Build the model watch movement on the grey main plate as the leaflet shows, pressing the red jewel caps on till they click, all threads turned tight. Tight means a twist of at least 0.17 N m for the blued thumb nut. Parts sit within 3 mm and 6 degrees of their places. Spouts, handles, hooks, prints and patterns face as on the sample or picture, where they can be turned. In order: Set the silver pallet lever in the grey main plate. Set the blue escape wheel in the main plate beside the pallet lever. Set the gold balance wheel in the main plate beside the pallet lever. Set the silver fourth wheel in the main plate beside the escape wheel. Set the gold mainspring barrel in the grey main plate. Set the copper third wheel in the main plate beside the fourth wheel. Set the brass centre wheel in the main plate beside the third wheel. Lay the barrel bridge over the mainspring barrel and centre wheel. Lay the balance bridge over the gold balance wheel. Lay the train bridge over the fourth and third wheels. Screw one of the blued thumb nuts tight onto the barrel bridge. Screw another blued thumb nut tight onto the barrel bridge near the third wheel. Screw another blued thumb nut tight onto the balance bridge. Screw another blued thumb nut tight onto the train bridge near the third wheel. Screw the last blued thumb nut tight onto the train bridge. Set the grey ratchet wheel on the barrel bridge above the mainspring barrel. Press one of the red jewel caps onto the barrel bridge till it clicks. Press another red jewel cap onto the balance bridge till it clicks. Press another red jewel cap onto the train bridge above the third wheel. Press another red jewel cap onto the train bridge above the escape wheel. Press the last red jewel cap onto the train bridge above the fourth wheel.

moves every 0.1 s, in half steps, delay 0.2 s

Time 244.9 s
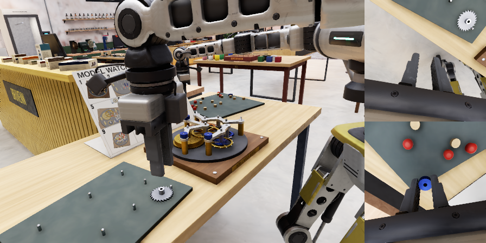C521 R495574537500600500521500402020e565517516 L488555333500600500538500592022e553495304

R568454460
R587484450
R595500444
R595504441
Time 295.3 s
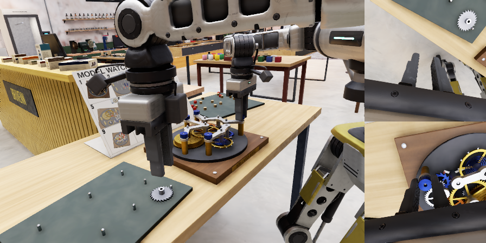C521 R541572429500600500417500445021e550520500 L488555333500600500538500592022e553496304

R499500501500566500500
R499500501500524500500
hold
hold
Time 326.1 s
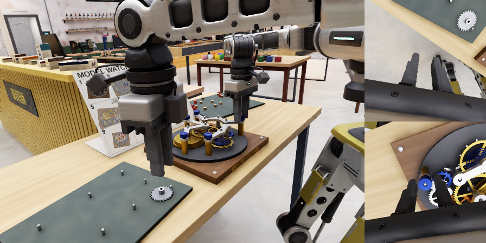C521 R541572429500600500427500432030e550521501 L488555333500600500538500592022e553495304

R500500500500402500500
R500500500500392500500
R500500500500392500500e499490499
R500500500500392500500
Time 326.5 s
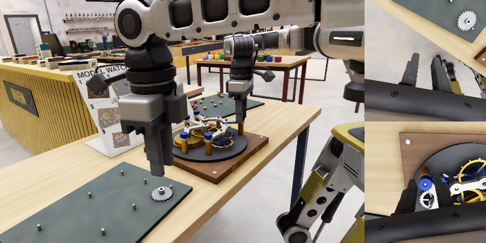C521 R541572429500600500480500402030e550520501 L488555333500600500538500592022e553495304

R500500500500392500500
R500500500500392500500
R500500500500392500500
R500500500500392500500
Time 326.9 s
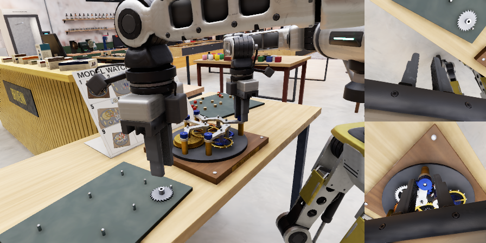C521 R541572429500600500549500413030e550519500 L488555333500600500538500592022e553496304

R500500500500392500500
R500500500500392500500e500492503
R500500500500392500500
R500500500500392500500
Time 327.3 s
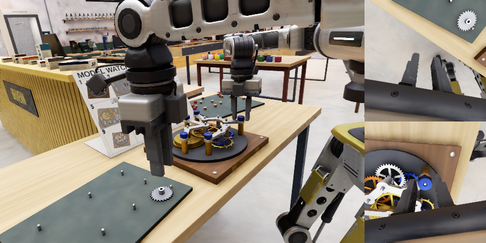C521 R541572429500600500597500475030e549519500 L488555333500600500538500592022e553496304

R500500500500392500500
R500500500500392500500
R500500500500392500500e500494500
R500500500500392500500
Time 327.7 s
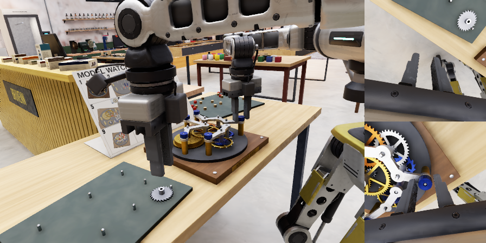C521 R541572429500600500585500552030e549518500 L488555333500600500538500592022e553496304

R500500500500392500500
R500500500500392500500
R500500500500392500500
R500500500501392499500e499490501
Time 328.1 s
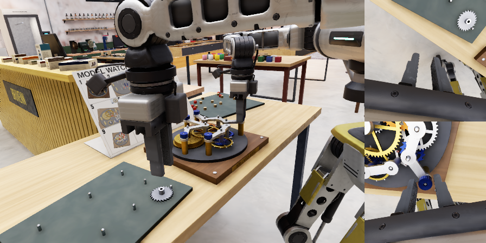C521 R541572429499600500521500598030e550517501 L488555333500600500538500592022e553496304

R500500500501392499500
R500500500500392500500
R500500500500392500500
R500500500500392500500
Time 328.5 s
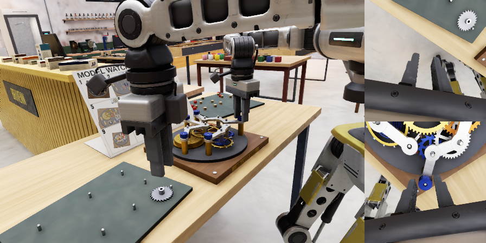C521 R541572429500600500436500577030e549516501 L488555333500600500538500592022e553496304

R500500500500416500500
R500500500500458500500
hold
hold
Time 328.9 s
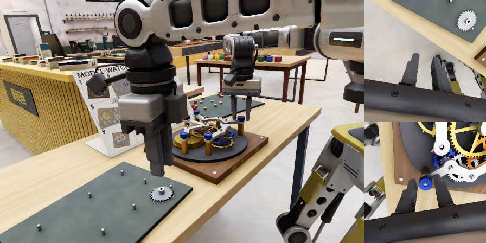C521 R541572429500600500405500530030e549517501 L488555333500600500538500592022e553496304

R500500500500500500470
hold
hold
hold
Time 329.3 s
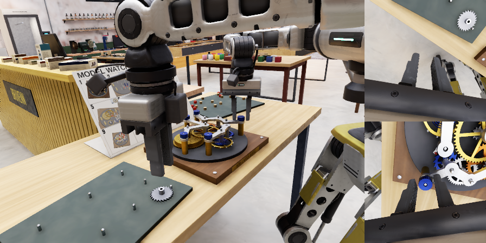C521 R541572429500600500404500528021e549517501 L488555333500600500538500592022e553496304

R500500500500516500500
R500500500500544500500
R500500500500550500500
R500500500500528500500
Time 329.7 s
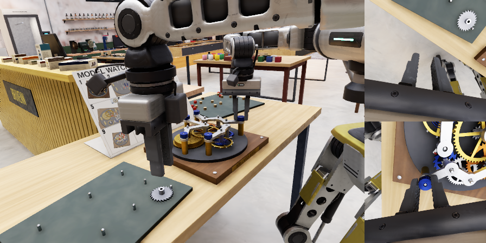C521 R541572429500600500406500535022e549517501 L488555333500600500538500592022e553496304

hold
hold
R500500500500538500500e500496500
R500500500500576500500
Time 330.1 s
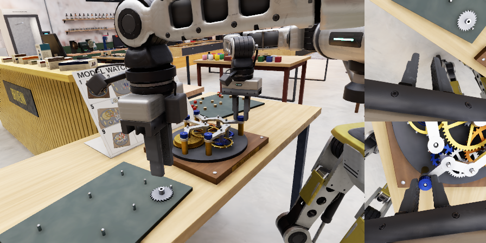C521 R541572429500600500414500551022e549517501 L488555333500600500538500592022e553496304

R500500500500588500500
R501500501500582500500
R500500500500552500500
hold
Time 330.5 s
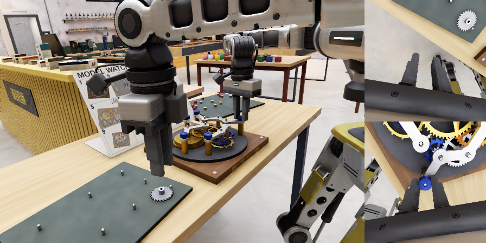C521 R541572429500600500449500586021e549517501 L488555333500600500538500592022e553495304

R500500500
hold
R500500500500502500510
R500500500500502500509
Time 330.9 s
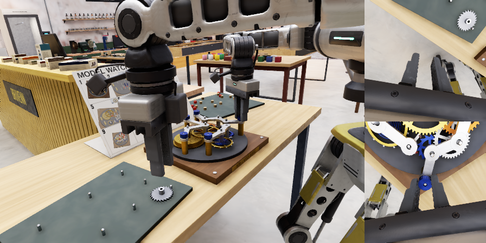C521 R541572429500600500463500593021e549517500 L488555333500600500538500592022e553495304

hold
hold
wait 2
R500476500 L496506521
R500450503500500500495 L490512546
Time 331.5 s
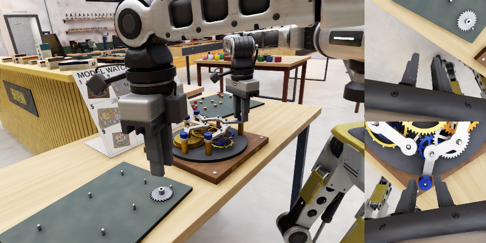C521 R541572429500600500464500593030e549517500 L488555333500600500538500592022e553495304

R498440520500502500500e513462518 L483520570
R497446541499506499500 L482526585
R494462567499514499500 L481534592500502500500
R492482586500520500500 L481544590
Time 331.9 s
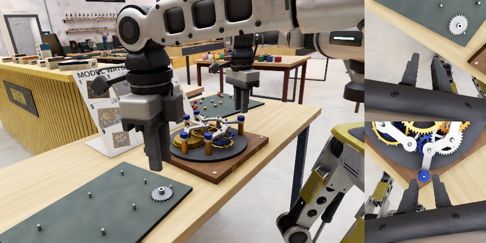C521 R541561433500600500466500594025e552511504 L485559347500600500538500592022e548497313

R490492598500524500500 L483560573
R488494605500524500500 L488572553
R488494608503522500500 L495566528
R490494609503522500500 L497550511500502503500
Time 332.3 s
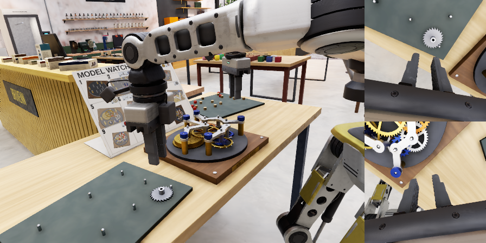C521 R539558451500600499480501598025e569511519 L482569362501600500539500592022e541504325

R491494608500524500500 L499526501
R491494608500524500500
R488494608500522500500
R488494608503522500500
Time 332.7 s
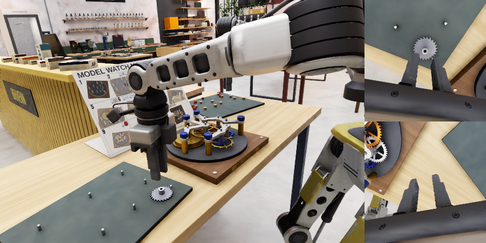C521 R537557474500600499497501600025e587512528 L481578364500600500540500592022e540507326

R488494608503524500500
R488494608500524500500 L500500500
R490496606500522500500
R491496602501522501500
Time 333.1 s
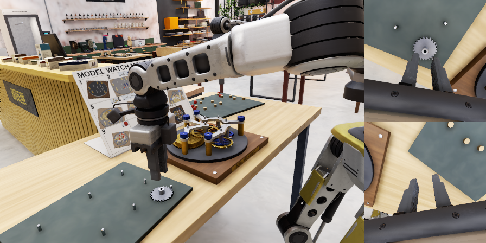C521 R535556498500600500514500599025e599513531 L481578364500600500540500592022e540507326

R492496584501518501500
R493496560501512499500
R496498530501506499500
hold
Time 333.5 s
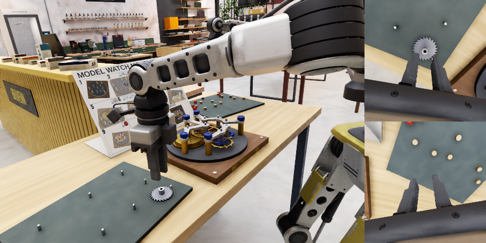C521 R533555519500600499529501596025e603513532 L481578364500600500540500592022e540507326

R500500500
hold
L500504500
L500518500
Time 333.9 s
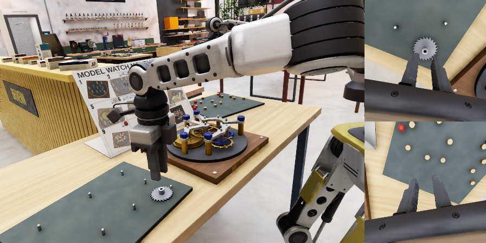C521 R533554520500600500530500595025e603513532 L481578364500600500540500592022e540507326

L500536500
L500544500
L499542499
L500532500
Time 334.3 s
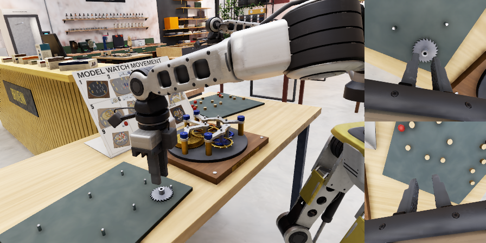C521 R533554520500600500530500595025e602513532 L481583364500600500540500592022e540511327

L500520500
L500510500
hold
hold
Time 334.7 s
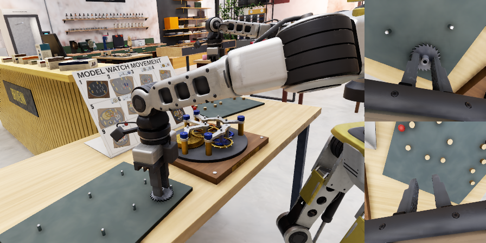C521 R533554520500600500530500595025e602513532 L481589364500600500540500592022e540513328

L500500500501500499478
hold
hold
L500500500
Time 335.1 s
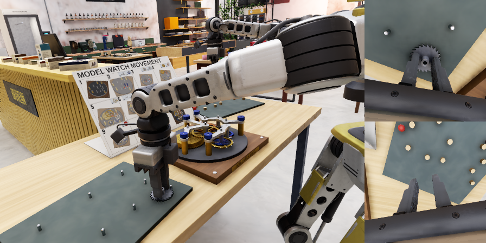C521 R533554520500600500530500595025e602513532 L481589364500600500540500592012e540514328

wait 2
L500476500
L500450500
L502422507
L505408515
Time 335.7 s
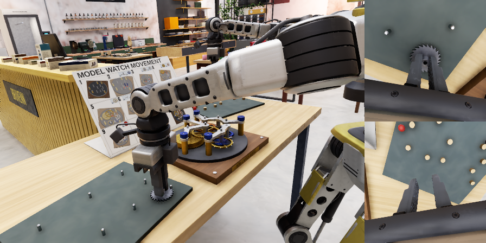C521 R532555520500600500530500595025e602513532 L481586364500600500540500592012e540511327

L512410539
L520424563e501454528
L526452583e495464545
L528476593500498500500e493482551
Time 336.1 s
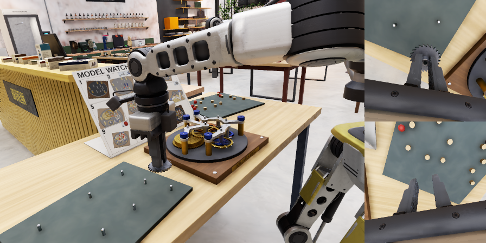C521 R533554520500600500530500595025e602513532 L483568370500600501540499592012e541501329

L529492600500498500500
L531498601
L531500601
L531500601
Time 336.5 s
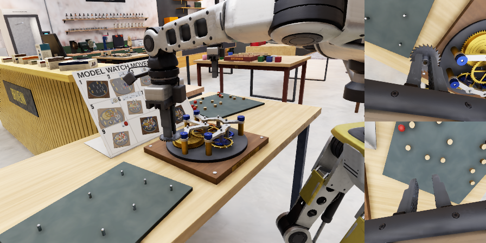C521 R533554520500600500530500595025e602513531 L489563390500600500539500592012e539498341

L529504600
L529510594500498500500
L521518570
L512524542
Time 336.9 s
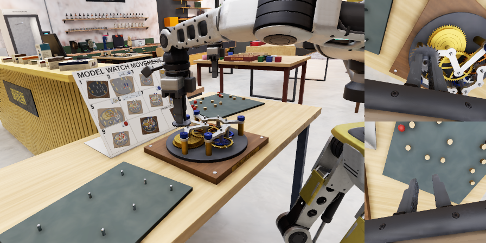C521 R533554520500600500530500595025e602513531 L496563412500600500539500592012e540500358

L503518517
L502508504
hold
hold
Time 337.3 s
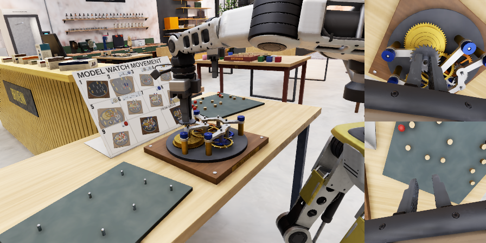C521 R532555520500600500530500595025e602513531 L498567420500600500538500592012e540503362

hold
hold
L499498499
hold
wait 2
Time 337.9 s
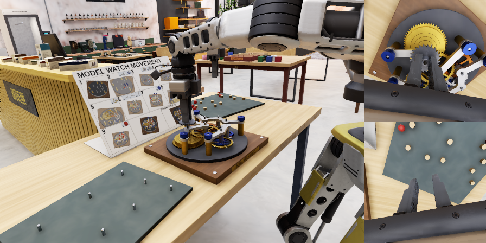C521 R533555520500600500530500595025e602513532 L498567420500600500538500592012e540503362

L500506500
L501514499
L501518499
L500514500
L500508500
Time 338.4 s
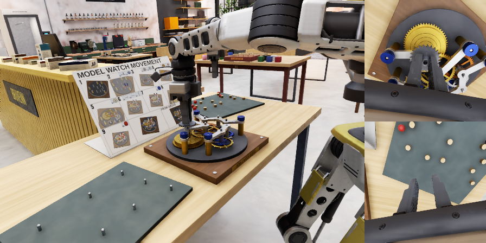C521 R533555520500600500530500595025e602513532 L498569420500600500538500592012e540504362

L500504500
hold
hold
L500504500
L500506500500500500512
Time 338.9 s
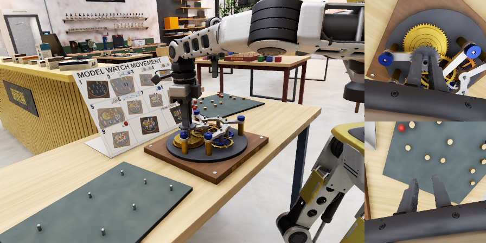C521 R533555520500600500530500595025e602513532 L498571420500600500538500592012e540504362

L500506500
hold
hold
hold
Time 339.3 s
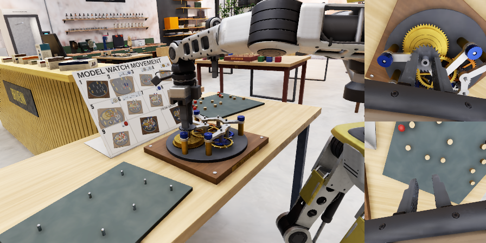C521 R533554520500600500530500595025e602513532 L498572420500600500538500592024e540505362

hold
R500500500500546500500 L500474497
R500500500500590500500 L500450492
R500500500500606500500 L498440462
R500500500500608500500 L497446431
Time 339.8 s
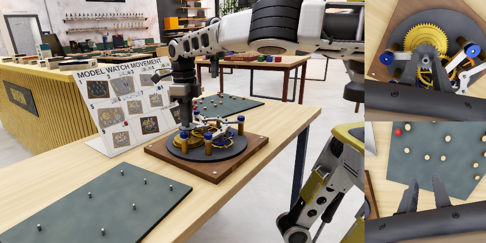C521 R533555520500600500559500581025e602513532 L498566419500600500538500592024e540502361

R499498499501610501500 L494464405
R500500500500610500500 L495484395
R500500500500608500500 L493494391e511480408
R500500500500608500500 L493496391
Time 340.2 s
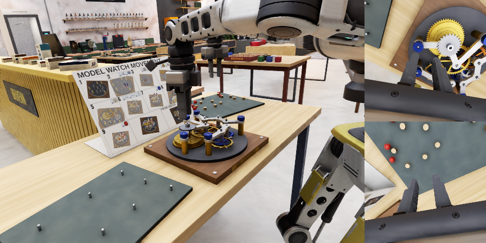C521 R532555520500600500599500513025e602513531 L497558401500600500538500592024e540496343

R500500500500608500500 L493494391
R500500500500608500500 L493494391
R500500500500608500500 L493494391
R500500500500608500500 L493494391
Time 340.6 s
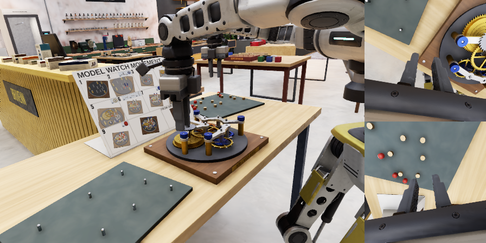C521 R532555520500600500571500430025e602513532 L495557374500600500538500592024e544493324

R500500500500610500500 L492494390
R500500500500610500500 L492494390
R500500500500608500500 L493494391
R500500500500608500500 L495494395
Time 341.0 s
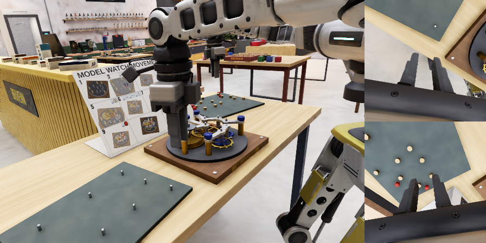C521 R532555520500600500498500400025e603513532 L494556350500600500538500592024e550494309

R500500500500608500500 L495494415
R500500500500608500500 L497496442e518496478
R500500500500608500500 L498498470
R501500501500610500500
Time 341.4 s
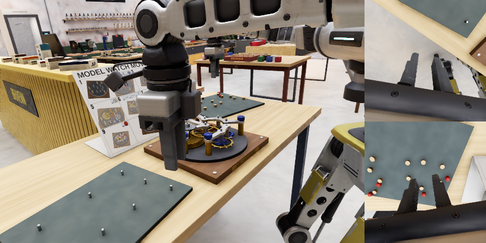C521 R532554520500600500426500433025e603513532 L493555334500600500538500592024e556495301

R500500500500610500500
R497504500500602500500
R486518498499574499500
R470532496499544499500e473500496 Le501500501
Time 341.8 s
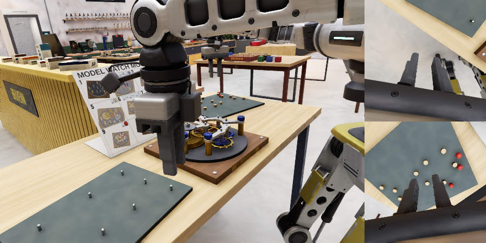C521 R532555520499600500400499502025e603513532 L493555334500600500538500592024e556495300

R455548495500534500500e462502494
R448554494501534501500e453504491
R446560493501536499500e449508490
R446558493500536500500e446508487
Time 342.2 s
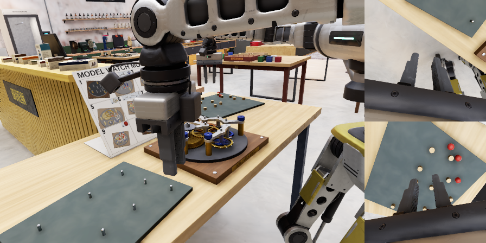C521 R524564519500600500404500526025e595514530 L493555334500600500538500592024e556495300

R446560493500538500500e450508486
R448558494501536501500
R455548495501530501500
R466538495500524500500
